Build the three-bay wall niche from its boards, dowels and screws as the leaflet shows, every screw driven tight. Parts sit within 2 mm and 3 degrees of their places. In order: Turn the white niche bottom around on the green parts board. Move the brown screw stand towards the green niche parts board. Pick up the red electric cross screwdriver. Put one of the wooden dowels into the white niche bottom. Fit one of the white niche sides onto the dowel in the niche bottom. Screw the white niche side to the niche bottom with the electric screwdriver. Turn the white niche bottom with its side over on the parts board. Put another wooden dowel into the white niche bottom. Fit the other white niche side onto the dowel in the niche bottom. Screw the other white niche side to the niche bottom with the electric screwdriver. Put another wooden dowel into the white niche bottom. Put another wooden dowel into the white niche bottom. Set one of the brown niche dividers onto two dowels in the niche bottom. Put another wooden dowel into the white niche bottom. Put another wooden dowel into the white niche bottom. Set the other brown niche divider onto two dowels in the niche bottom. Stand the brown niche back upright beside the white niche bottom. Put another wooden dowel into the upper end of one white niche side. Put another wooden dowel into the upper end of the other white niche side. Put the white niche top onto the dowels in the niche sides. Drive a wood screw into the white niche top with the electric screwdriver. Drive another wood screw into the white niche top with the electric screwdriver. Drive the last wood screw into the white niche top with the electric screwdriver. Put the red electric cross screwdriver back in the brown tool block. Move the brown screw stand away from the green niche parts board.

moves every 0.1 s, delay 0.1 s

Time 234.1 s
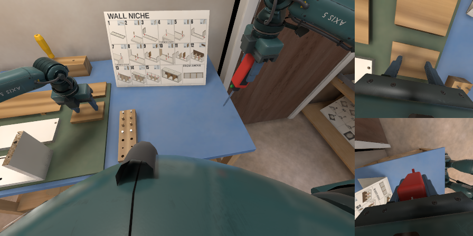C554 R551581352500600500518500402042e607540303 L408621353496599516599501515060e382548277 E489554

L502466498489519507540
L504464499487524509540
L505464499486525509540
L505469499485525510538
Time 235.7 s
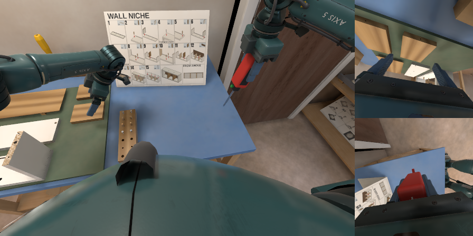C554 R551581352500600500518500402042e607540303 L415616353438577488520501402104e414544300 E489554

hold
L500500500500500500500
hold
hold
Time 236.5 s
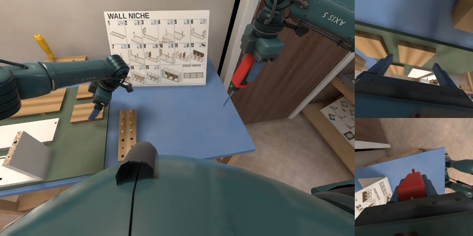C554 R551581352500600500518500402042e607540303 L415621353437577489517500401104e415547300 E489554

L501514500
L500510500
L500506500
hold
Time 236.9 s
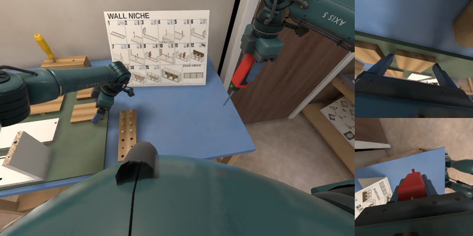C554 R551581352500600500518500402042e607540303 L415626353437577489517500402104e417550300 E489554

hold
hold
L500500500500500500460
L500500500500500500460
L500500499500500500460
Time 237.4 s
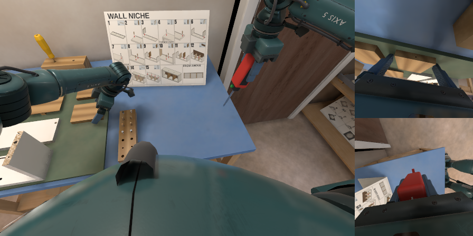C554 R551581352500600500518500402042e607540303 L415627353437577489517500401094e417551300 E489554

L500500499500500500460
L500500500500500500490
L500500500500500500490
L500500500500500500490
hold
L500495500
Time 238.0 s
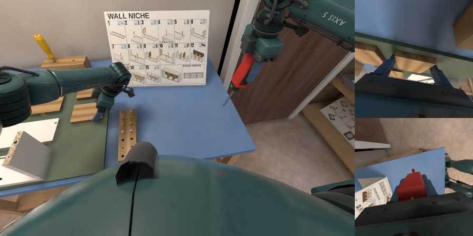C554 R551581352500600500518500402042e607540303 L415627353437577489517500401087e417551300 E489554

L500487500
L499475500
L500465499
L500461500
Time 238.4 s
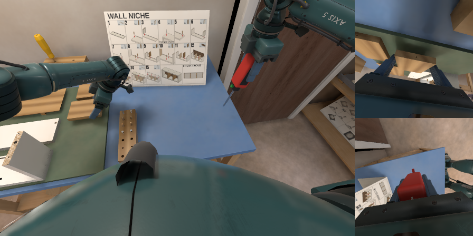C554 R551581352500600500518500402042e607540303 L415619353437577489517500401087e415547300 E489554

L500464500
L500474499
L500488499
hold
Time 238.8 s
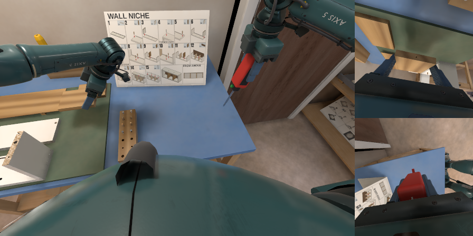C554 R551581352500600500518500402042e607540303 L415606353437577489517500401087e411539300 E489554

hold
L500500500
B498498500
B492492500
B483483500
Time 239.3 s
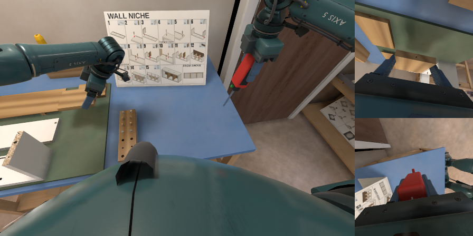C554 R551581352500600500518500402042e607540303 L415606353437577489517500401087e411538299 E489554

B476476500
B472472500
B472471500
B475474500
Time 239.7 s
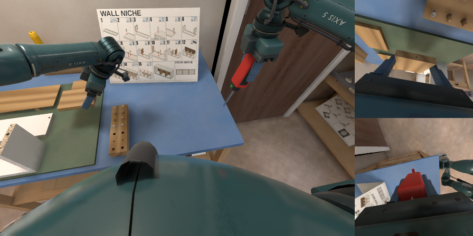C554 R551581352500600500518500402042e609540302 L415606353437577489517500401087e412538298 E489554

B481481500
B489489500
hold
hold
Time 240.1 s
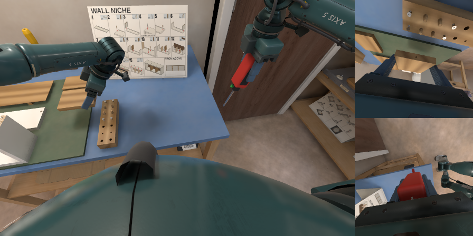C554 R551581353499600500518500402042e606540304 L415606353437577489517500401087e410538300 E489554

hold
hold
hold
hold
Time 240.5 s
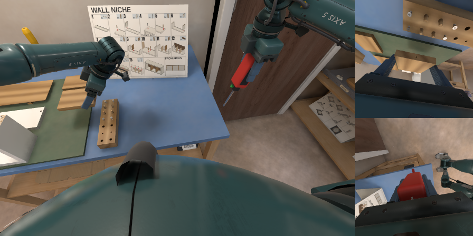C554 R551581352500600500518500402042e607540303 L415606353437577489517500401087e411538300 E489554

hold
E505499
E525493
E555485
E589476
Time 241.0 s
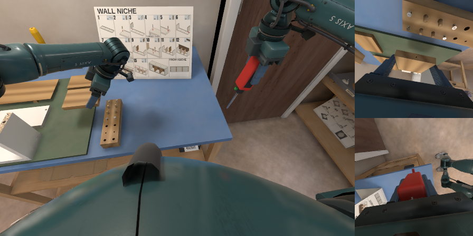C553 R558581349500600500513500401042e610540297 L421606357437577492512500401087e414538304 E492553

E618468
E639463
E648460
E646461
